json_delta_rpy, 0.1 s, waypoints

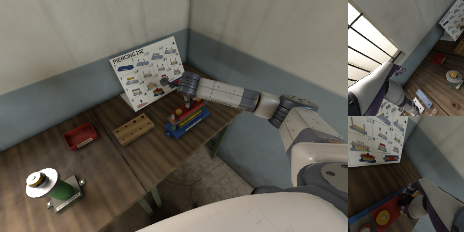R 575 -271 995, 0 -1 -100, 78 -63 0, 20, tips 14 28 124, 24 64 125, 6 63 125, -10 43 56, -22 42 51. L 358 515 1380, 0 0 -100, -100 0 0, 96, tips 15 12 123, 21 -106 124, 4 -106 125, -13 -107 122, -28 -104 102. Base. Head -20 51. Camera 122 -27 1518, 60 -22 -77, -35 -94 0

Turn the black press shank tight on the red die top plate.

{"right": {"position": {"x": 0.2, "y": 0.3, "z": 0.6}, "rotation": {"roll": 0.3, "pitch": 0.0, "yaw": 6.9}, "grip": 0.19, "thumb": {"thumb_x": -0.6, "thumb_y": -0.7, "thumb_z": 0.0}, "index": {"index_x": 0.0, "index_y": 0.7, "index_z": -0.1}, "middle": {"middle_x": 0.0, "middle_y": 1.0, "middle_z": 0.0}, "ring": {"ring_x": -0.1, "ring_y": -1.4, "ring_z": 0.0}, "little": {"little_x": 0.4, "little_y": 0.0, "little_z": -0.1}}, "left": {"position": {"x": 0.9, "y": -0.5, "z": 0.0}}}
